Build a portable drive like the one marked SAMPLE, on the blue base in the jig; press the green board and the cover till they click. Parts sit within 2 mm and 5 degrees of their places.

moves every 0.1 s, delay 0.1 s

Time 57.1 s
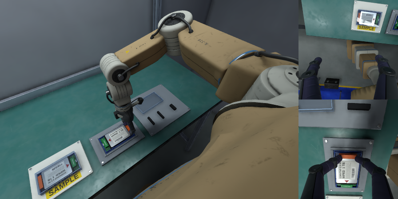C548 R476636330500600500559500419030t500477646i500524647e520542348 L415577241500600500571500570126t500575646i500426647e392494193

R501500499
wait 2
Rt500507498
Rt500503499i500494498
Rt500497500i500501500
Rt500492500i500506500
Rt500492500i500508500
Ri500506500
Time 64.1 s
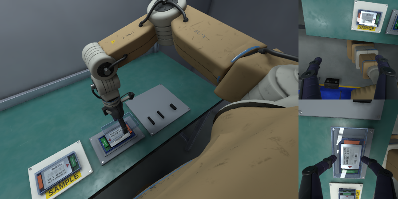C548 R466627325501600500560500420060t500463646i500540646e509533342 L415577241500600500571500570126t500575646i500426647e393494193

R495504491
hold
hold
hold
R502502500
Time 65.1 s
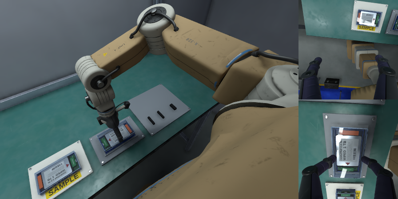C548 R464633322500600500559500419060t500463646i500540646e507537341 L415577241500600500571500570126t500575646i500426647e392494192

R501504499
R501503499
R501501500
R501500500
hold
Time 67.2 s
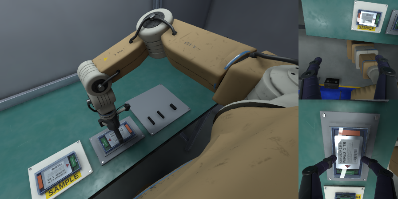C548 R464636322501600500559499419060t500463646i500540646e506539341 L415577241500600500571500570126t500575646i500426647e393494192

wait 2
Rt500507499i500487499
Rt500498500i500497500
Rt500492500i500504500
Rt500491500i500506500
Rt500491500
Rt500497500i500503500
R501499499
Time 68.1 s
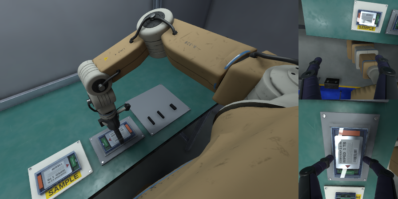C548 R464636322500600500559500419074t500454646i500545647e506539341 L415577241500600500571500570126t500575646i500426647e392494192

hold
hold
R501492499t500488500i500512500
R502483499t500487500i500513500
R505471500
R508462500e508472503
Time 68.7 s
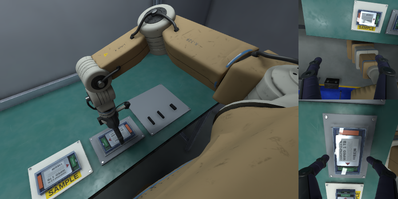C548 R465627322500600500559500419099t500442646i500557647e508535342 L415577241500600500571500570126t500575646i500426647e393494192

R513454501e512461502
R519451501e518458502
R523457502e522462502
R525464502e524468502
R522476502
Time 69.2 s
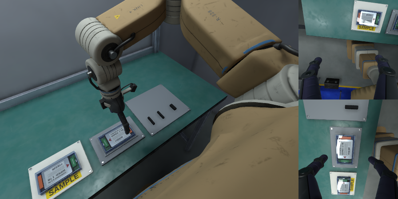C548 R474607323499600500559501419100t500441646i500558647e519515344 L415577241500600500571500570126t500575646i500426647e392494193

R517486501
R509494500
R504498499
hold
hold
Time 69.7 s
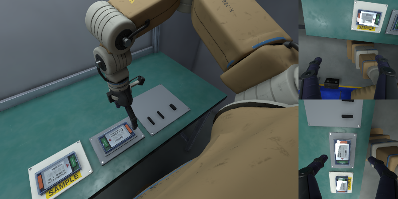C548 R479604323500600500559500419100t500441646i500558647e523513345 L415577241500600500571500570126t500575646i500426647e392494193

hold
hold
hold
hold
hold
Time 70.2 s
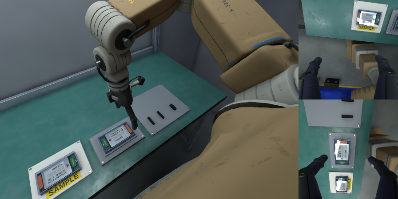C548 R479604323500600500559500419100t500441646i500558647e523513345 L415577241500600500571500570126t500575646i500426647e392494193

done
